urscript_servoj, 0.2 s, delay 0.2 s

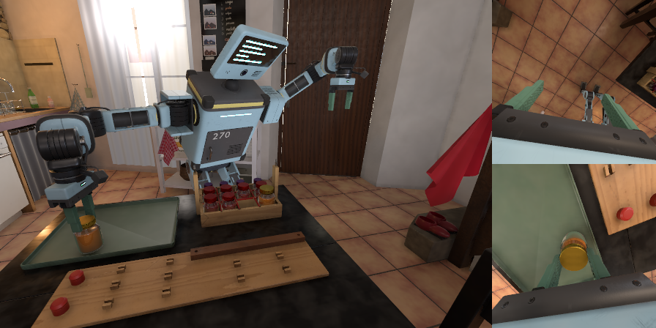R joints 112 85 -80 82 -91 90 -63, 437 -629 839, -1 0 -100, 86 -51 -1, 47. L joints 6 127 44 98 124 -96 32, 465 367 1079, 0 0 -100, 0 -100 0, 110. Torso joints 324. Base. Camera 1091 -543 1172, -79 51 -33, 55 84 -1
servoj([1.9598, 1.4872, -1.4013, 1.4284, -1.5824, 1.5712, -1.0986]) # right
rq_move(146) # right
servoj([0.1040, 2.2103, 0.7732, 1.7118, 2.1605, -1.6738, 0.5573]) # left
rq_move(0) # left
set_torso([0.324])
set_base([0.000, 0.000, 0.0000])

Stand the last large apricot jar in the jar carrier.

servoj([1.9905, 1.4732, -1.3627, 1.4710, -1.5897, 1.6433, -1.0767]) # right
rq_move(169) # right
servoj([0.1042, 2.2086, 0.7726, 1.7118, 2.1597, -1.6740, 0.5562]) # left
